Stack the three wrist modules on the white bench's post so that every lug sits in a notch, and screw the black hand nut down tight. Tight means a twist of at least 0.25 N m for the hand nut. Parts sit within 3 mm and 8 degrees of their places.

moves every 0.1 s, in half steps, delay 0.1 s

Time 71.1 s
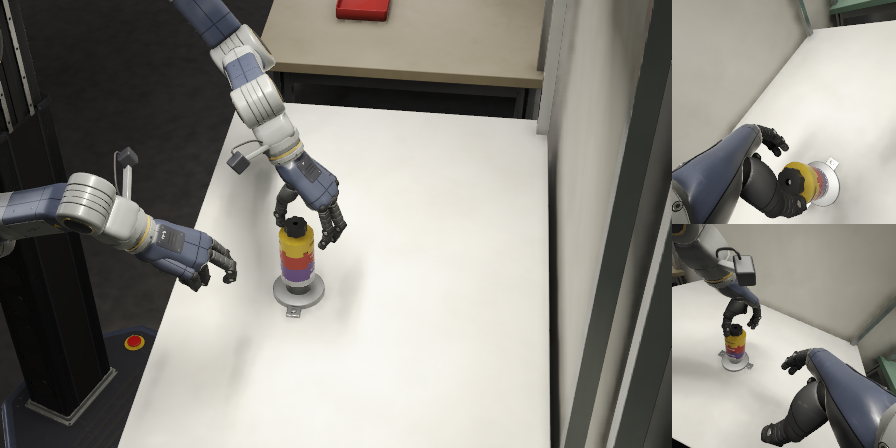C542 R438784547505595532599500487084t515498624i524596625m507596626r490540566l479540559e352778562 L478797582488599506412486546064t516495624i524416625m506416625r490460566l479461560e449767666

Lt498494500
Lt499494500
hold
L500498502t499494500
hold
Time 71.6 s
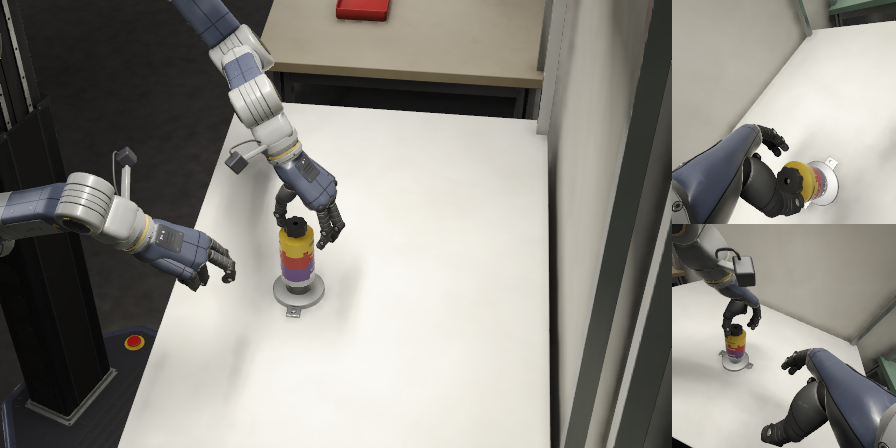C542 R438784547505595532599500487084t515498624i524596625m507596626r490540566l479540559e352778562 L478797582488599506412487546062t515493624i524416625m506416625r490460566l479461560e449767666

Lt499493500
L510498508e508494506
L525500519t499493499
L541500517t498492499
L549498499t497489500
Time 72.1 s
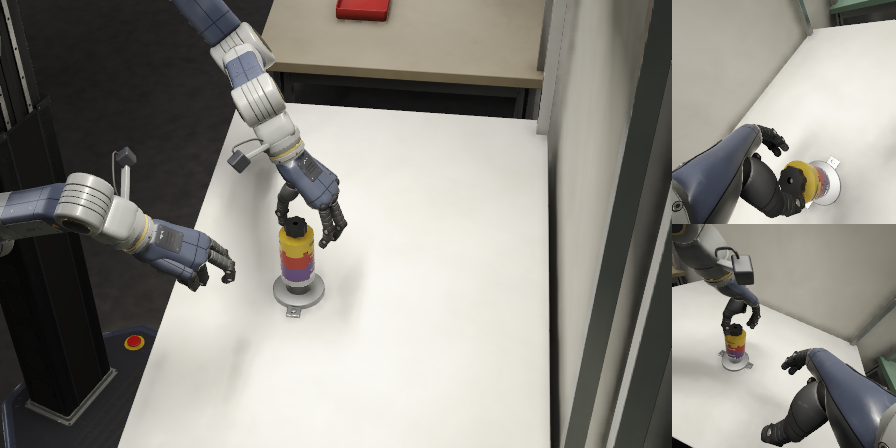C542 R437784547505595532599500487084t515498624i524596625m507596626r490540566l479540559e352778562 L480797584488599506413486547065t515496624i524416625m506416625r490460566l479461560e450766668

L540496476t500487500
L518498457t504488500
L493498454t506492500
L466498463t507497501
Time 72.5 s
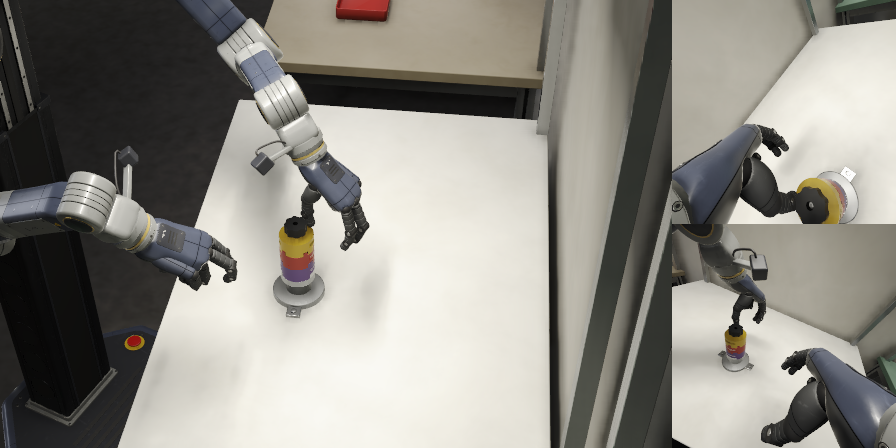C542 R438784547504595532599500487084t515498624i524596625m507596626r490540566l479540559e352778562 L488797579488599506413486547052t511484623i524416625m506416625r490460566l479461560e453762662

L455498484t506502501
L452500507t504506501
L464500529t501508501
L482502543t498509500
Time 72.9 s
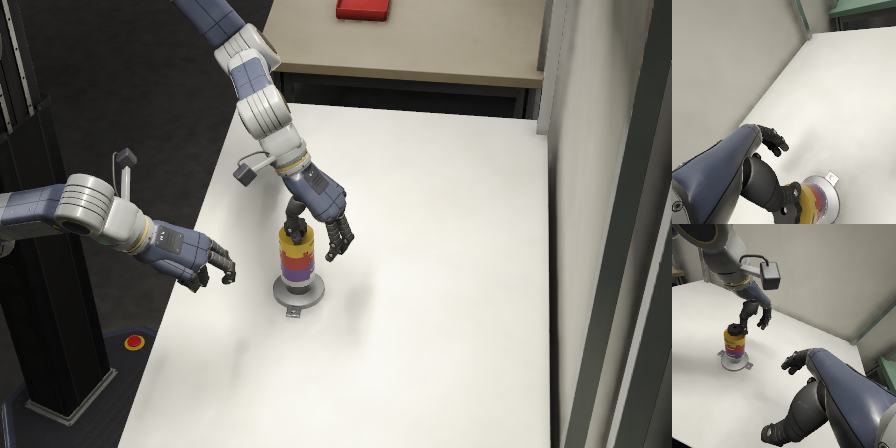C542 R437784546505595532599500487084t515498624i524596625m507596626r490540566l479540559e352778562 L479797576488599506412487547050t520481624i524416625m506416625r490460566l479461560e450765662

L503502547t495510500e494512536
L529500542t492508500
L543500525t491503500
L549500500t491497500
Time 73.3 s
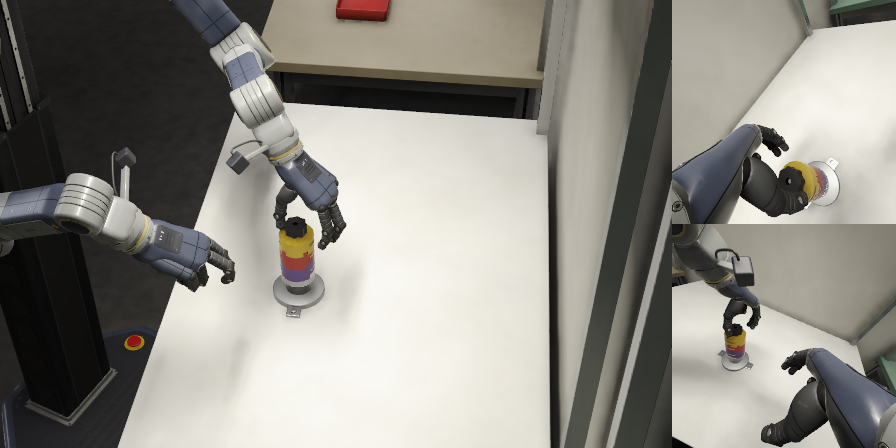C542 R437784547505595532599500487084t515498624i524596625m507596626r490540566l479540559e352778562 L480797584488599506412487546067t519498624i524416625m506416625r490460566l479461560e450766668

L540498478t494491500
L523496459t499488500
L496492450t505488501
L471484447t509491501
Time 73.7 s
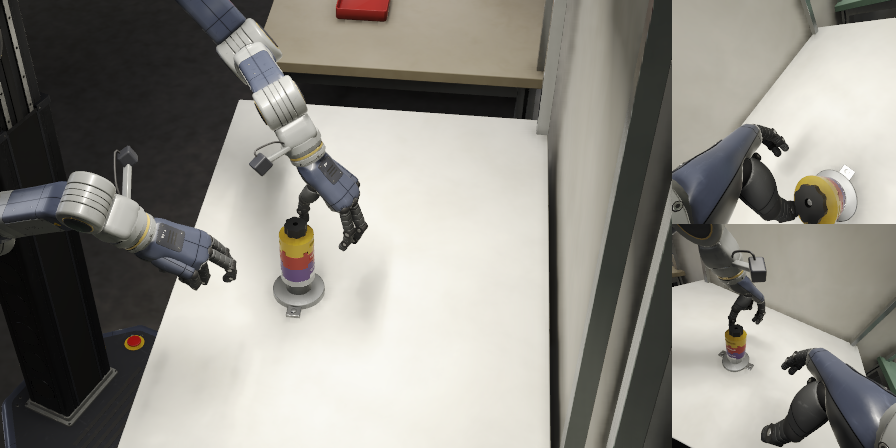C542 R438784547504595532599500487084t515498624i524596625m507596626r490540566l479540559e352778562 L488797580488599506413486547062t503493623i524416625m506416625r490460566l479461560e453762662

L457474465497500497500t512495501
L455466501496500493500t513503501
L462472532493498489500t508506501
L471486544493498489500t503506501
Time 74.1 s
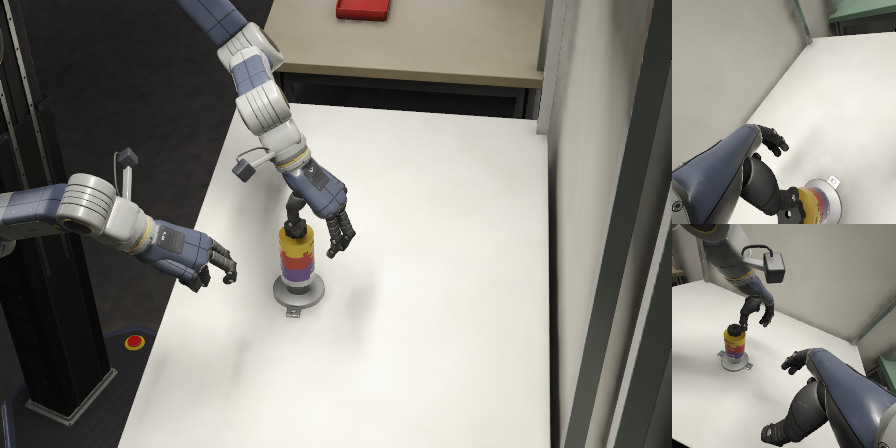C542 R437784546505595532599500487084t515498624i524596625m507596626r490540566l479540559e352778562 L480792575492600504412491547054t515485624i524416625m506416625r490460566l479461560e451764662

L475502543496500491500t499505500e479526540
L474510539496500491500
L478516528496500493500t498501500
L487522513
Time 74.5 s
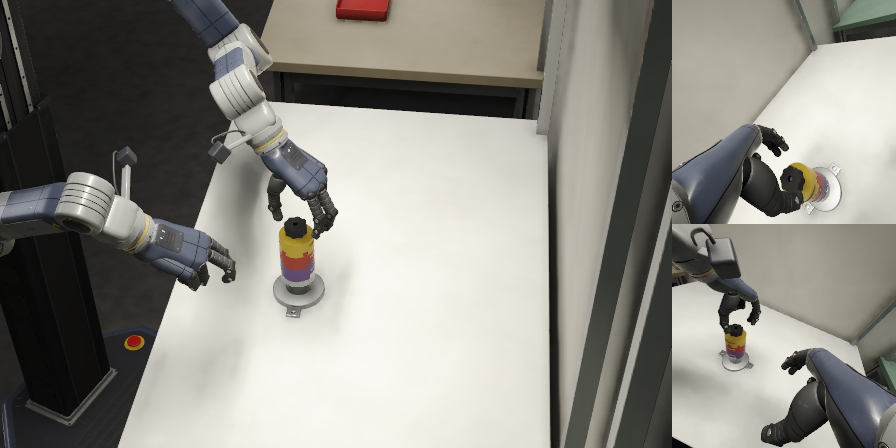C542 R438784547505595532599500487084t515498624i524596625m507596626r490540566l479540559e352778562 L475792584499600499412499547059t515491624i524416625m506416625r490460566l479461560e445770671

L495520503500500498500
hold
hold
hold
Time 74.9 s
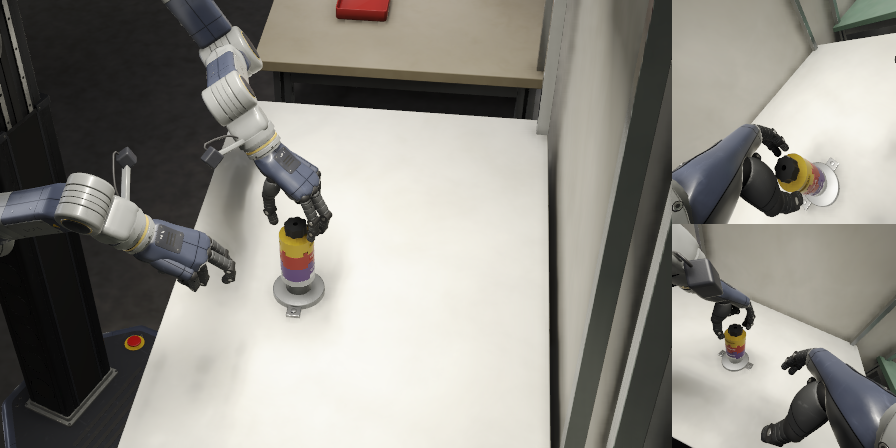C542 R438784547505595532599500487084t515498624i524596625m507596626r490540566l479540559e352778562 L474796585500600499412501547059t515491624i524416625m506416625r490460566l479461560e443771672

hold
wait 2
L501500504
hold
hold
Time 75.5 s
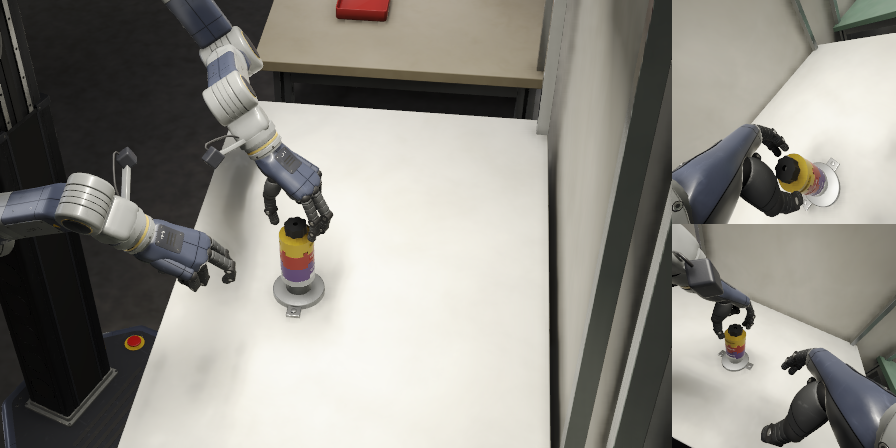C542 R438784547505595532599500487084t515498624i524596625m507596626r490540566l479540559e352778562 L474796585500600499412501547059t515491624i524416625m506416625r490460566l479461560e443772672

hold
L499498502500502500500t500492500i500509500m500508500
L499498502500504500500t500488500i500512500m500512500
L500498502t500488500i500512500m500512500
L500498500t500489500i500512500m500512500
Lt500491500i500505500m500505500
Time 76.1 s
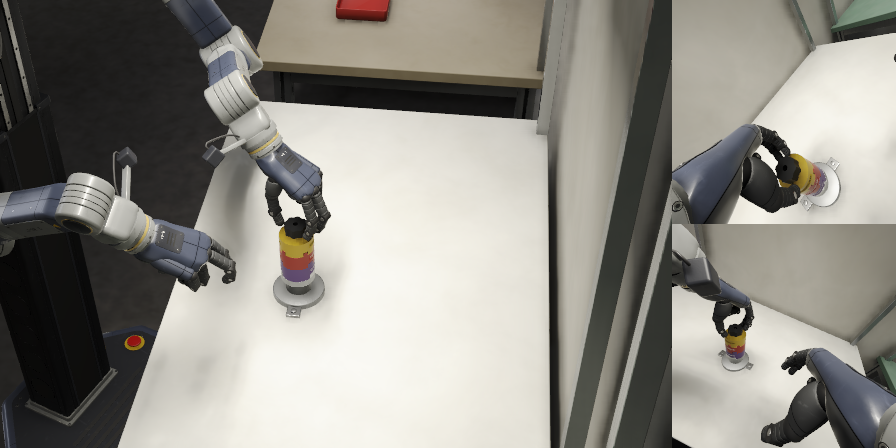C542 R438784547505595532599500487084t515498624i524596625m507596626r490540566l479540559e352778562 L474796585500600499413501549036t515479625i524428625m506428625r490460566l479461560e443771672

Lt500501500i500501500m500501500
Lt501490497i499505498m500504498r500500499l500500499
Lt502478493i498511497m499510496r500500497l501500497
L499500502500504500500t503469489i498515495m499515494
L499498502500520500500t503471490r500500497
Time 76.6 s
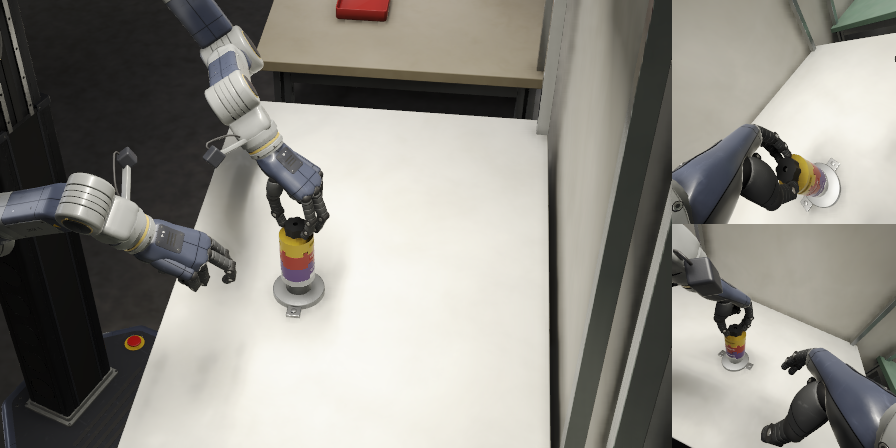C542 R438784547505595532599500487084t515498624i524596625m507596626r490540566l479540559e352778562 L474796585500600499413501549031t515476624i524431625m506431625r490460564l479461558e443771672

L500498502500538500500t502470490i498516496m500515495r500500497l501500498
L499498502500558500500t501471490l501500498e510494535
L499498502500574498500r500500497l500500498
L499498502500580498500t499471490r500500497l500500498
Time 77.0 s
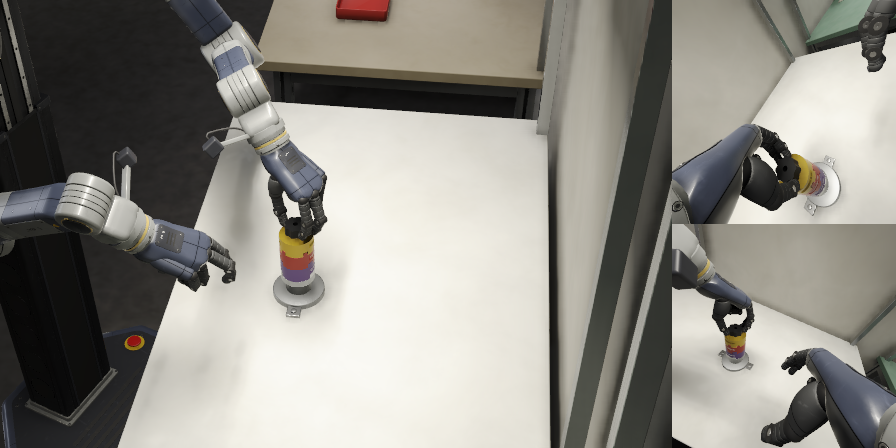C542 R438784547505595532599500487084t515498624i524596625m507596626r490540566l479540559e352778562 L474796585500600500434500575030t518476624i523431625m506432625r490460561l479461555e445770679

L498498500500582500500
L496498501500582500500t496471490i499518495r500499497l500499498
L494498501500582500500
L494498501500582500500t493471490l500499498
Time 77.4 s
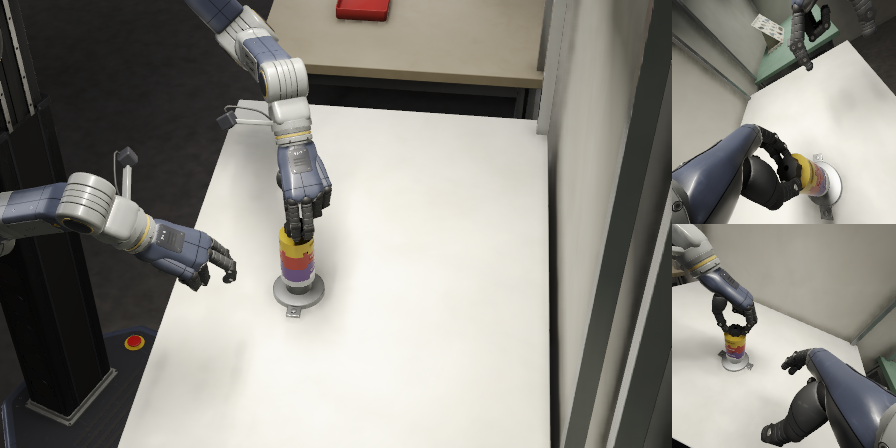C542 R438784547505595532599500487084t515498624i524596625m507596626r490540566l479540559e352778562 L475796585501600500488500599029t521476624i523430626m505433625r490460558l479460553e453764682

L492498502500578500500t491471490m500511496r500499499l500499499
L492498502500560502500
L493498504500542502500t488471490r500499499l500499499
L491498504500534500500t487471490r499499499e519480485
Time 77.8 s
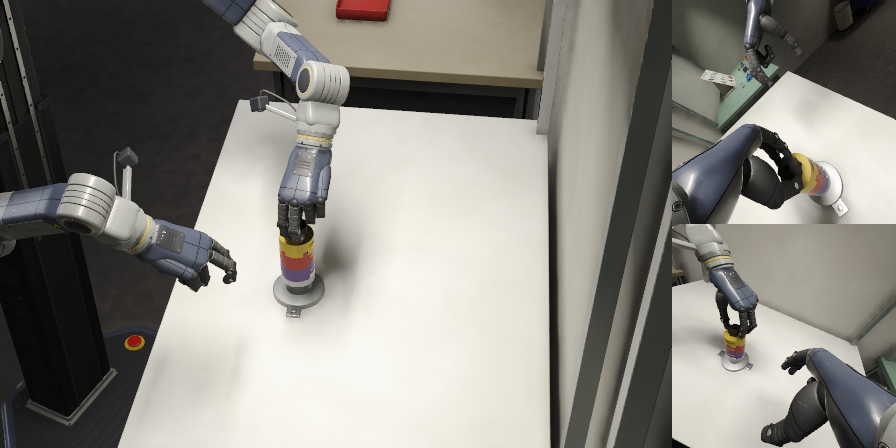C542 R438784547505595532599500487084t515498624i524596625m507596626r490540566l479540559e352778562 L475796584500600499535501594027t524475624i524430626m504435625r490459557l478459551e460758678

L491498504500532500500t485472489i498519494
L497498503500492500500
Lt484472489m502510495r500499499
L499498502500494500500
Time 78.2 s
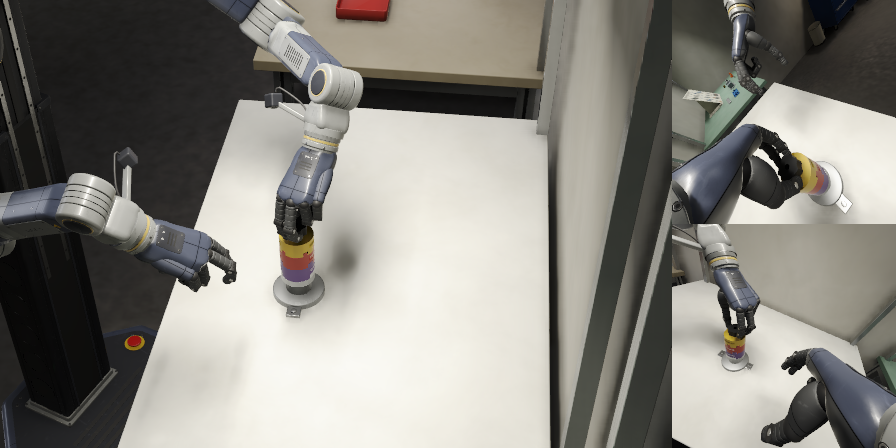C542 R438784547505595532599500487084t515498624i524596625m507596626r490540566l479540559e352778562 L475796584501600498539501592028t521475624i524430626m504434625r490458556l478458551e460758679

Lt486472489
hold
Lt496484495i499511497m501507497
L499494502t498497500i500502500m500501500
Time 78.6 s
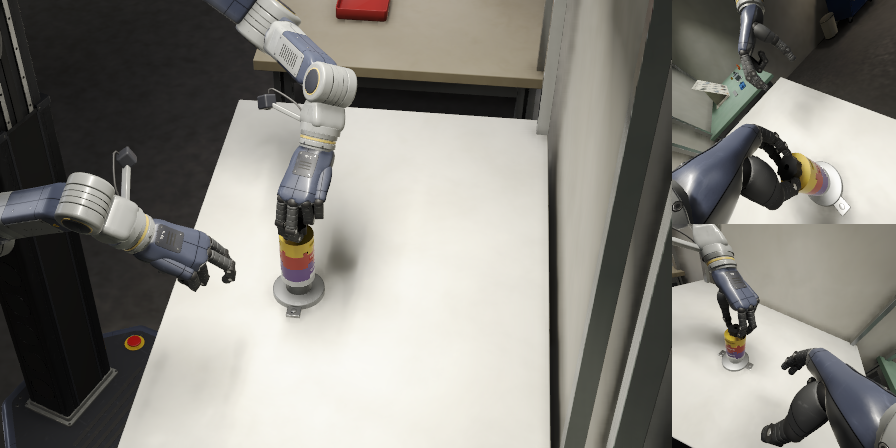C542 R438784547505595532599500487084t515498624i524596625m507596626r490540566l479540559e352778562 L475796584500600499538501592028t520475624i524430626m505434625r490457556l478458551e461758679

Lt500501500i500499500m500499500
L497494503t499502500i500498500m500497500
L497492503t499503500i500497500m500496500
L497484503t498505500i499494500m500493500r500501501l500501501
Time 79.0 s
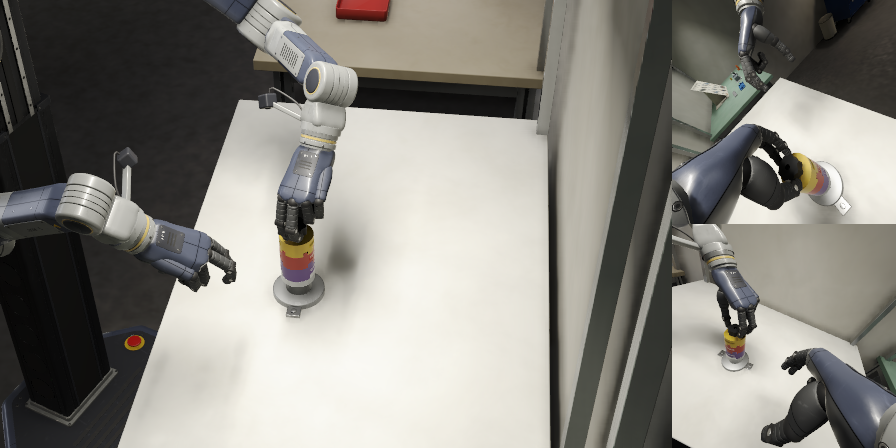C542 R438784547505595532599500487084t515498624i524596625m507596626r490540566l479540559e352778562 L475795584501600499539501592033t521478624i524427626m504432625r490457556l478458551e461757679

L495472505500500500500t497513500i499487500m501485500r500501502
L493458514500496500500t496518500i499484499m501480500r500501505l500501504
L487448530500488500500i500488499r500501504l501501504
L477446551500480500500t497508500m501492500r500501507l501501506
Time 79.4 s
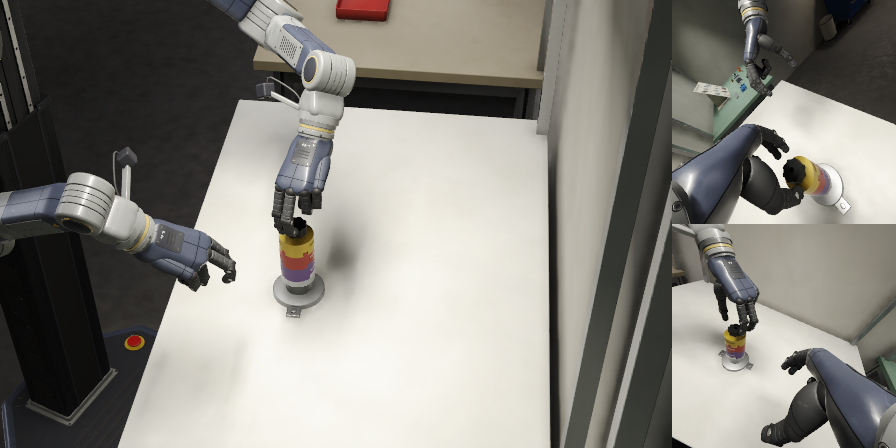C542 R438784547505595532599500487084t515498624i524596625m507596626r490540566l479540559e352778562 L474788586501600499537501593064t517492625i523413626m505414625r490458559l478460553e461757681

L469450567500476500500l501501504
L464458574500474500500r500501505l501501504
L466466572502474501500r500500502l500500502
L471472560502476501500
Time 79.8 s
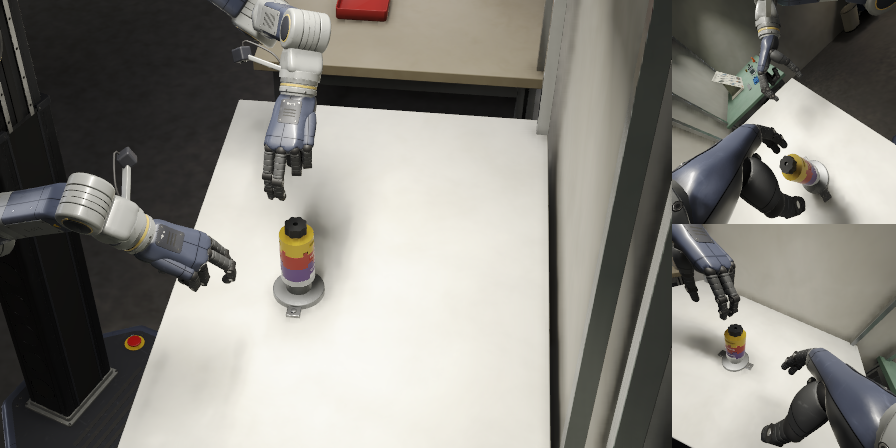C542 R438784547505595532599500487084t515498624i524596625m507596626r490540566l479540559e352778562 L468778601501600498519502598073t515497624i524409625m506410625r490460565l479461559e454762693

L478478546500482500500
L483486533500488500500
L489492521502492501500
hold
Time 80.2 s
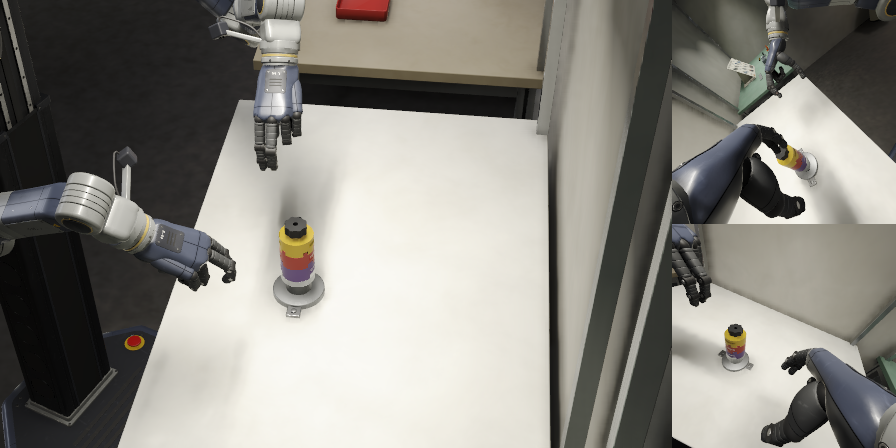C542 R438784547505595532599500487084t515498624i524596625m507596626r490540566l479540559e352778562 L464774610501600498506501600073t515497625i524409625m506410625r490460566l478461559e449765698

hold
hold
hold
hold
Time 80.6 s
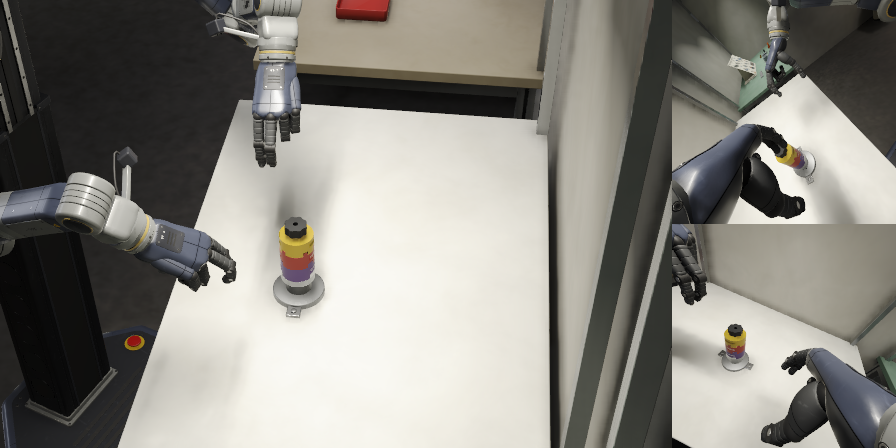C542 R438784547505595532599500487084t515498624i524596625m507596626r490540566l479540559e352778562 L464773610501600499506501600073t515497625i524409625m506410625r490460566l478461559e449765698

hold
hold
hold
hold
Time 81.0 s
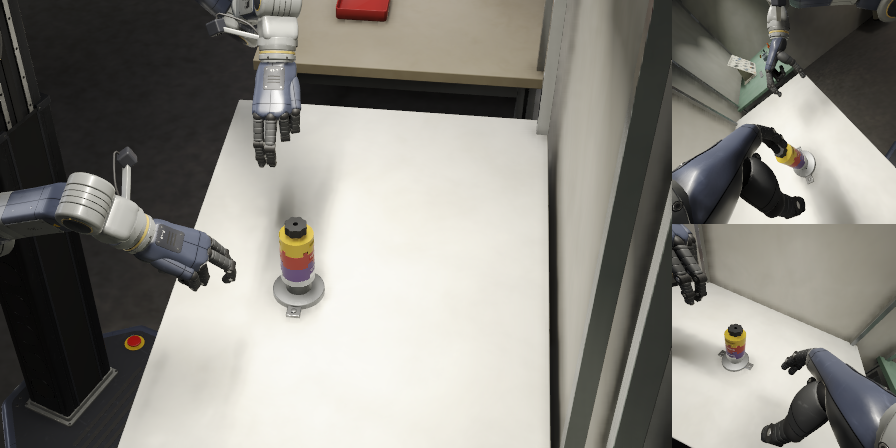C542 R438784547505595532599500487084t515498624i524596625m507596626r490540566l479540559e352778562 L464773611501600499506501600073t515497625i524409625m506410625r490460566l478461559e449765698

hold
hold
